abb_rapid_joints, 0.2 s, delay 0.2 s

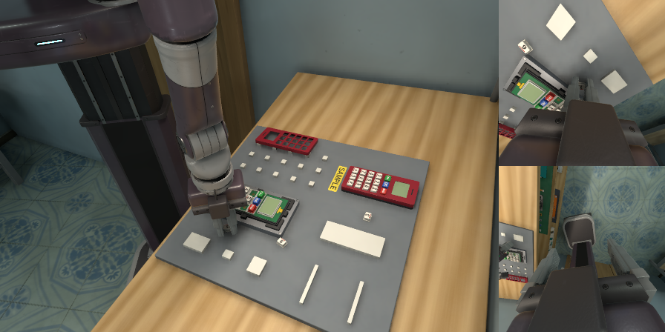R joints -22 15 31 114 0 19 22, 342 -77 287, 0 0 -100, 0 -100 0, 94. L joints 29 61 39 93 0 -14 -21, 287 314 34, 0 0 -100, 13 -99 0, 14. Torso joints 943. Base. Camera 716 427 572, -74 -9 -67, -1 99 -12
T_ROB_R: MoveAbsJ [-21.7,14.8,31.4,114.5,0.0,19.3,21.7], vmax, fine, tool0;
T_ROB_R: g_MoveTo 94.0;
T_ROB_L: MoveAbsJ [28.9,61.3,39.3,93.3,0.1,-14.0,-21.2], vmax, fine, tool0;
T_ROB_L: g_MoveTo 14.2;
Set_torso [943.0];
Set_base [0.0,0.0,0.0];

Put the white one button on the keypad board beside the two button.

T_ROB_R: MoveAbsJ [-21.8,14.2,32.4,113.9,-0.1,19.6,21.9], vmax, fine, tool0;
T_ROB_L: MoveAbsJ [33.8,56.6,37.5,101.6,0.0,-15.7,-12.7], vmax, fine, tool0;
T_ROB_L: g_MoveTo 10.3;
